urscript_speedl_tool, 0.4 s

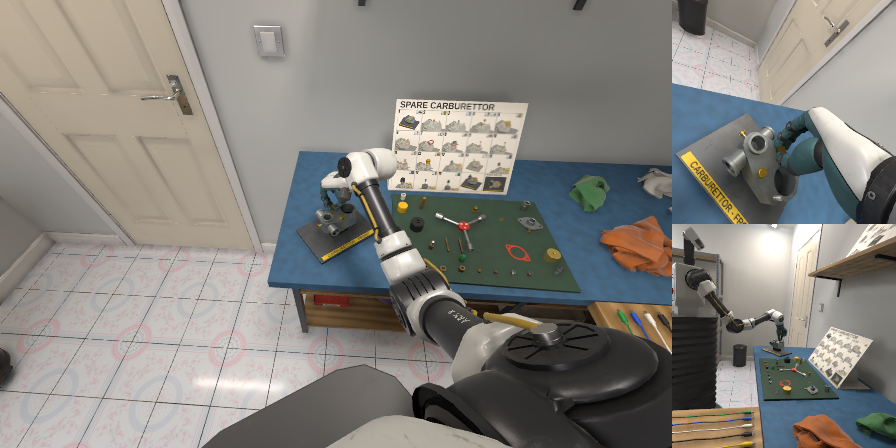R -6 589 571, -4 100 3, -82 -5 57, 4, tips 12 38 124, 24 54 125, 7 60 126, -10 41 58, -21 40 53. Base. Head -26 49. Camera 694, 0 76 65, 100 0 0

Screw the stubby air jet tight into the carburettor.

speedl(in_tool([0.002, 0.000, -0.001, 0.01, -0.06, 1.14]), a=5)
rq_move(255)
set_thumb([0.007, 0.002, -0.001])
set_index([0.000, 0.006, 0.003])
set_middle([-0.001, -0.003, -0.001])
set_ring([-0.001, 0.002, -0.003])
set_little([-0.001, 0.001, -0.003])
set_base([0.000, 0.000, 0.000])
set_head([0.00, 0.00])
